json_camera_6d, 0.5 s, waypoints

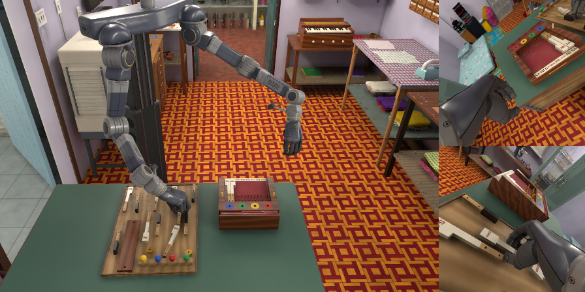R -164 266 1455, 7 82 56, 100 -7 -2, 18, tips 15 30 124, 24 64 125, 6 63 126, -10 40 66, -22 39 60. L 294 18 1566, -7 75 66, 3 -66 75, 20, tips 15 -29 124, 21 -64 125, 4 -64 126, -12 -65 122, -28 -67 109. Base. Camera 1890, 0 -83 -56
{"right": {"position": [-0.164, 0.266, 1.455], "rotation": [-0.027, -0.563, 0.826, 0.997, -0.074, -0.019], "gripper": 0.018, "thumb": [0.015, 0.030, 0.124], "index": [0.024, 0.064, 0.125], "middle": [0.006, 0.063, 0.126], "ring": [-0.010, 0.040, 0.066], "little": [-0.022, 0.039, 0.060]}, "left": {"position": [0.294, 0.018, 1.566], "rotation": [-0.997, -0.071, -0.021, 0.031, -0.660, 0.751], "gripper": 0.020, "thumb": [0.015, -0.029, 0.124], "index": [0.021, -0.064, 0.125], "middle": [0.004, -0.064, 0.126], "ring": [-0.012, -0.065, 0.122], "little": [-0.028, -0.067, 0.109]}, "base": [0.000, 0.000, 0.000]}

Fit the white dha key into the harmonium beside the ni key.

{"right": {"position": [-0.163, 0.266, 1.455], "rotation": [-0.027, -0.563, 0.826, 0.997, -0.075, -0.019], "gripper": 0.000, "thumb": [0.015, 0.032, 0.124], "index": [0.024, 0.053, 0.126], "middle": [0.006, 0.058, 0.125], "ring": [-0.010, 0.040, 0.066], "little": [-0.021, 0.040, 0.059]}, "left": {"position": [0.294, 0.018, 1.566], "rotation": [-0.997, -0.071, -0.021, 0.031, -0.660, 0.751], "gripper": 0.020, "thumb": [0.015, -0.030, 0.125], "index": [0.021, -0.064, 0.125], "middle": [0.004, -0.065, 0.125], "ring": [-0.012, -0.065, 0.122], "little": [-0.028, -0.067, 0.109]}, "base": [0.000, 0.000, 0.000]}
